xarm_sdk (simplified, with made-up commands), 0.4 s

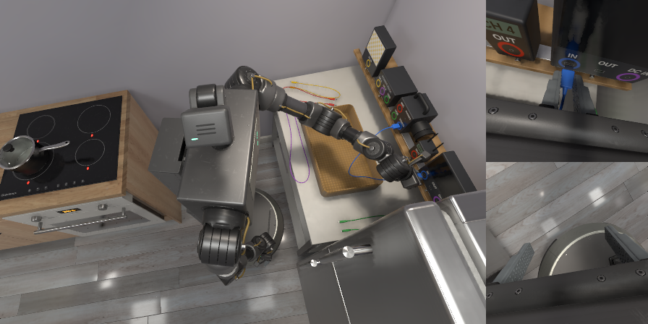R 121 -251 496, -27 -40 -88, -96 11 24, 110. L 731 88 1022, 72 19 -67, 26 -96 1, 19. Base. Camera 198 -327 1968, -13 41 -90, 99 11 -9
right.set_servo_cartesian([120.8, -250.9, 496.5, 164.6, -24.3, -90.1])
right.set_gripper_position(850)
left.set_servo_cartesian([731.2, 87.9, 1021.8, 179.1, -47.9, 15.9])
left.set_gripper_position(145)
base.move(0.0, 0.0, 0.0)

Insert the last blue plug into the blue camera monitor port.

right.set_servo_cartesian([120.8, -250.7, 496.5, 164.6, -24.3, -90.1])
left.set_servo_cartesian([748.5, 92.1, 1022.9, 179.1, -47.9, 15.9])
left.set_gripper_position(0)
